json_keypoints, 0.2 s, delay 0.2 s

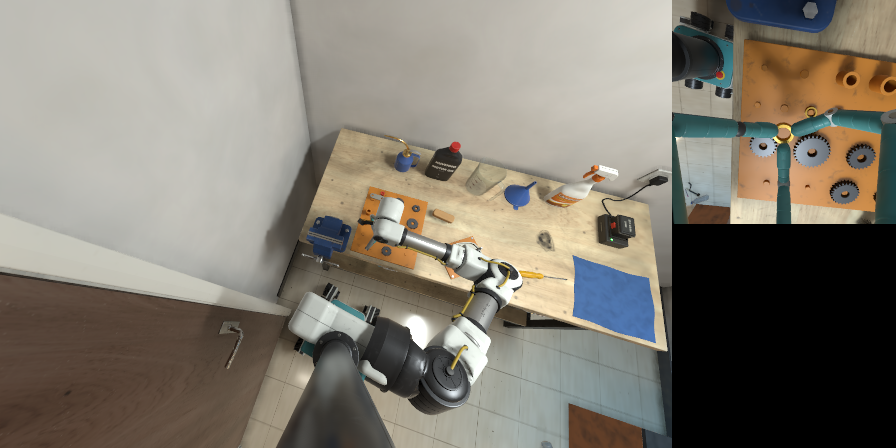R 400 27 51, 0 0 -100, 98 -21 0, 17, tips 0 -14 166, 13 8 167, -14 8 167. Base. Camera 26 21 1095, 32 17 -93, 46 -89 0
{"arm": {"points": [400.1, 26.9, 171.2, 381.9, 30.9, 51.2, 418.2, 23.3, 51.2], "thumb": [0.0, -13.7, 166.2], "index": [13.1, 7.9, 166.9], "middle": [-13.8, 7.7, 166.8]}, "base": [0.0, 0.0, 0.000]}

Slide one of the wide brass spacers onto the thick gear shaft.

{"arm": {"points": [425.2, -56.6, 239.1, 414.3, -52.2, 119.1, 434.9, -60.2, 119.0], "thumb": [0.0, -10.2, 164.4], "index": [7.6, 4.9, 164.1], "middle": [-8.4, 4.4, 163.9]}}
